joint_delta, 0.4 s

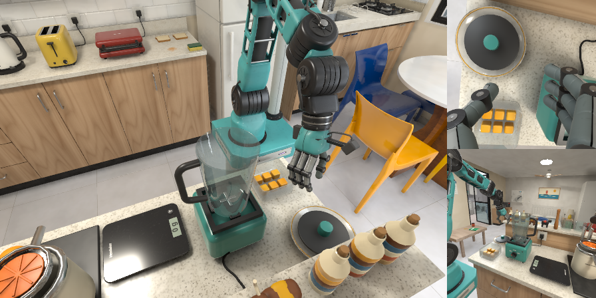R joints 6 7 114 4 39 67, 451 -63 1120, 33 -9 -94, 22 -96 17, 48, tips 0 -32 122, 19 30 123, 0 31 123, -19 30 123. Camera 708 -379 1546, -68 27 -68, 38 93 -1

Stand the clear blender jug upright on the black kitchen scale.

R531434405575658270499t500500500i500500500m500499500r500500500
